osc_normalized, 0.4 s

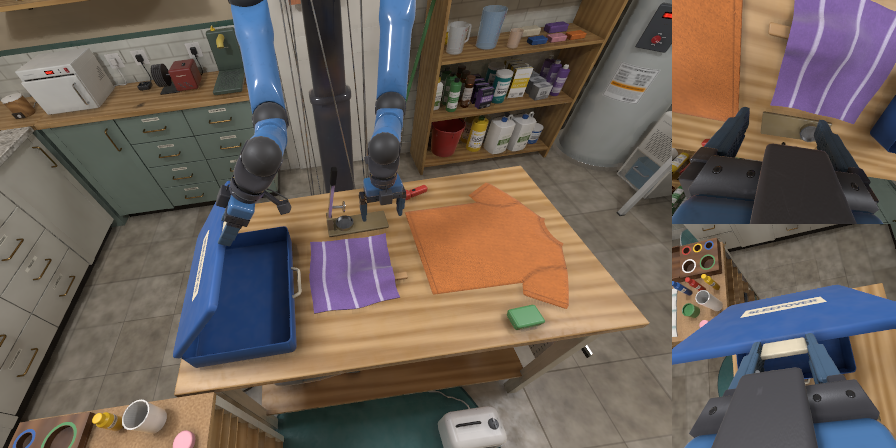R 655 -330 311, 0 -58 -81, -100 1 0, 60. L 558 62 171, 0 0 -100, 0 -100 0, 94. Base. Camera 1151 -98 837, -66 3 -75, 14 99 -8

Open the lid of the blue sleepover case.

[-0.001, -0.153, 0.111, -0.034, 0.001, 0.000, -0.17, 0.000, 0.000, 0.000, 0.000, 0.000, 0.000, -1.00, 0.000, 0.000, 0.000]
